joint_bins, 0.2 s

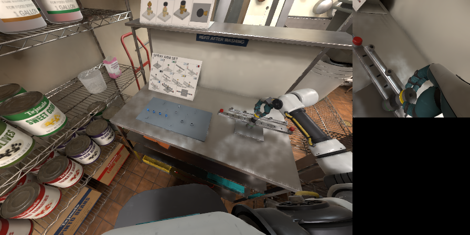R joints 8 64 95 56 -63 13, 470 -551 1025, 0 0 -100, 99 -13 0, 23, tips 14 28 124, 24 66 125, 6 67 124, -10 41 57, -21 41 52. Torso joints 425. Base. Camera 71 -18 1525, 65 -8 -76, -13 -99 0

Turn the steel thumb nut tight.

136 104 136 66 95 197 23 128 126 129 128 128 128 128 129 129 127 129 128 128 128 128 128 128 128 128
